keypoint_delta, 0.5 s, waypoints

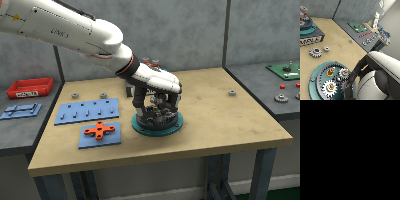R 5 400 641, 3 100 4, 92 -4 39, 6, tips 25 46 155, 26 83 158, 9 64 89, -15 60 80, -31 60 72. Base. Camera 1289, -3 47 88, 100 6 0

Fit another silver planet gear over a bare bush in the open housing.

R500510500506499502495500497t501509496i502491495m500500501r500500500l501500500
